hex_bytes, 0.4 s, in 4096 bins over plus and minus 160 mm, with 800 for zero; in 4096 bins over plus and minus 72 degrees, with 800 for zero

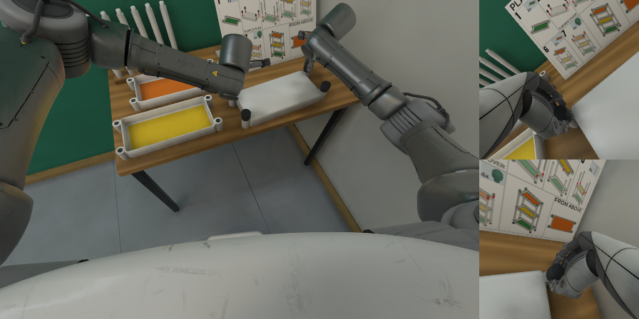R 271 519 700, -1 100 -1, 21 1 98, 26, tips 15 29 134, 26 72 135, 6 71 135, -11 44 63. L -27 518 565, 0 100 -1, 30 -1 -95, 26, tips 15 -29 134, 26 -71 136, 6 -71 135, -11 -44 63. Base. Head -6 61. Camera 589, 0 88 48, 100 0 0

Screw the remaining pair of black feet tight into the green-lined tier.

7FF8077FF7F580DD29E558008008008008008008008008007FF8127DF8018018167ED7EED29E428017FC80C8008008008008008008007F37DD800800800800800
